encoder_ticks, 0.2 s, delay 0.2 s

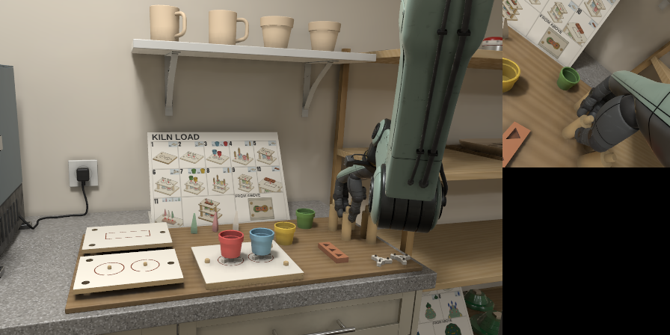R joints 91 19 87 19 -72 -31, 147 -610 87, 1 -3 -100, 49 -87 3, 18, tips 19 37 148, 31 74 150, 8 74 149, -13 48 74. Torso joints 825. Base. Camera 176 490 426, 21 -96 -20, -97 -22 4
3087,2261,3039,2266,1230,1693,18,19,37,148,31,74,150,8,74,149,-13,48,74,825,0,0,2048

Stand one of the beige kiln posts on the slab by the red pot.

3087,2262,3056,2264,1213,1700,3,20,46,146,30,67,148,8,70,148,-13,50,69,825,0,0,2048
